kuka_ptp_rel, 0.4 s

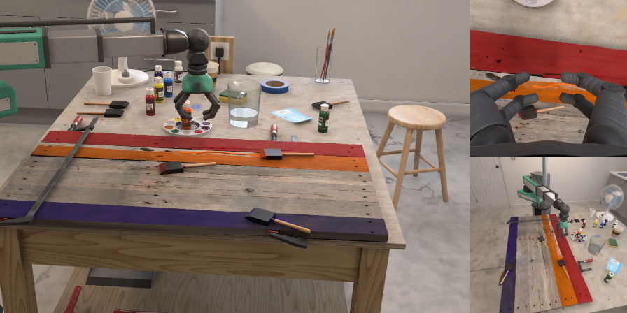R joints -63 124 155 0 -90 10, 391 678 122, -1 0 -100, 60 80 0, 44, tips 19 -35 136, 18 25 131, -18 25 131, -18 -25 131. Torso joints 818. Camera 1855 -496 874, -67 61 -42, 67 75 3

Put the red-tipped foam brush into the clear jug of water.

PTP_REL {A1 4.84, A2 1.3, A3 0.5, A4 0.03, A5 -0.31, A6 28.78}
GRIP(25.9)
SET_thumb({thumb_x 0.0, thumb_y 9.0, thumb_z -1.1})
SET_index({index_x 0.0, index_y -1.8, index_z -0.1})
SET_middle({middle_x 0.0, middle_y -2.0, middle_z -0.1})
SET_ring({ring_x 0.0, ring_y 2.0, ring_z -0.1})
